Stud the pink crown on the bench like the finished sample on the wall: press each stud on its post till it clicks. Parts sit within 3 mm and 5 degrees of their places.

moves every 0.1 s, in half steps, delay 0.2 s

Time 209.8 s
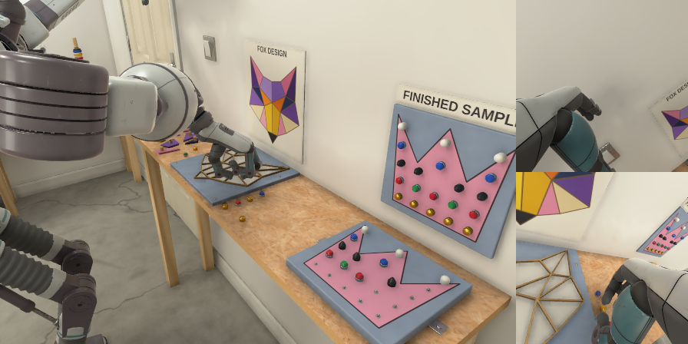C527 R482616460501600500599499489007t524539633i526578635m509555593e446532351 L431505555530593520416536458119t522514652i530370654m506370654e341492633

R440502585500496502500e568488595
R440502585e567490605
R442502585500498500500e565488613
R442500585500496500500e557494618 Le498500500
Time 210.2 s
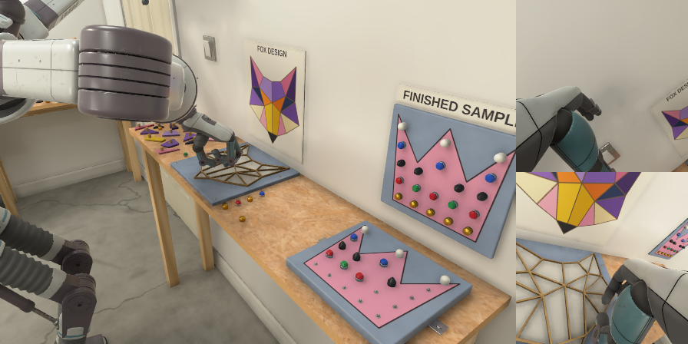C527 R469616478500600500600500491007t524539633i526578635m509555593e462529373 L431505555530593520416536458119t522514652i530370654m506370654e341492633

R440498587e551500620
R440498587e546500626
R440504583500496502500e535504625
R442502583e527502623
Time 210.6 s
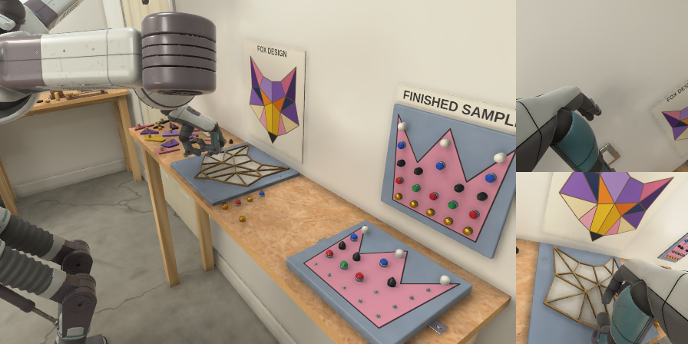C527 R455616497501600500600499493007t524539633i526578635m509555593e473528400 L431505555530593520416535458119t522514652i530370654m506370654e341492633

R443504581e519508625
R451508572500498500500e513514610
R459510560e506518590
R468510543502498500500e501516566
